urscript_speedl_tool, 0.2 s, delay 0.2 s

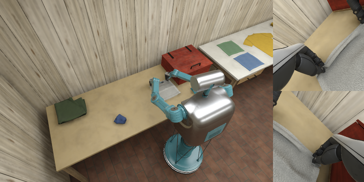R 305 1478 1331, -1 100 1, -43 -1 90, 0, tips 15 39 126, 22 52 126, 4 53 126. L 125 1478 1243, -1 100 1, 34 1 -94, 1, tips 15 -36 126, 22 -52 126, 4 -52 126. Base. Camera 2299, -3 78 62, 100 4 0

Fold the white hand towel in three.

speedl(in_tool([-0.001, -0.046, -0.061, -0.25, 0.04, 0.00]), a=5) # right
rq_move(255) # right
set_thumb([0.000, 0.000, 0.000]) # right
set_index([0.000, 0.000, 0.000]) # right
set_middle([0.000, 0.000, 0.000]) # right
speedl(in_tool([0.003, 0.043, -0.063, 0.30, 0.00, 0.00]), a=5) # left
rq_move(255) # left
set_thumb([0.000, 0.000, 0.000]) # left
set_index([0.000, 0.000, 0.000]) # left
set_middle([0.000, 0.000, 0.000]) # left
set_base([0.000, 0.000, 0.00])
